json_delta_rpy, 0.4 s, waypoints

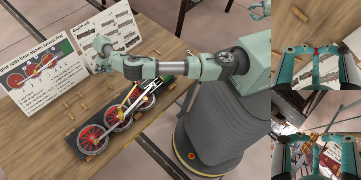R 469 -312 211, 74 36 -58, -53 83 -16, 34, tips 0 -25 133, 22 13 133, -21 12 133. L 439 655 53, 7 4 -100, -10 99 3, 12, tips 0 14 132, 11 -6 132, -12 -8 132. Base. Camera -370 743 1071, 51 -18 -84, -33 -94 0

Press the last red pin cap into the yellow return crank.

{"right": {"position": {"x": -1.0, "y": 0.2, "z": 0.4}, "thumb": {"thumb_x": 0.0, "thumb_y": 0.5, "thumb_z": 0.1}, "index": {"index_x": -0.2, "index_y": 0.0, "index_z": 0.0}, "middle": {"middle_x": 0.2, "middle_y": 0.5, "middle_z": 0.1}}, "left": {"position": {"x": -161.3, "y": -0.4, "z": 64.1}, "rotation": {"roll": 3.0, "pitch": -25.5, "yaw": 12.0}, "grip": 0.00, "thumb": {"thumb_x": 0.0, "thumb_y": -7.9, "thumb_z": -5.0}, "index": {"index_x": -11.1, "index_y": 6.9, "index_z": -9.0}, "middle": {"middle_x": 11.0, "middle_y": 7.1, "middle_z": -8.1}}}
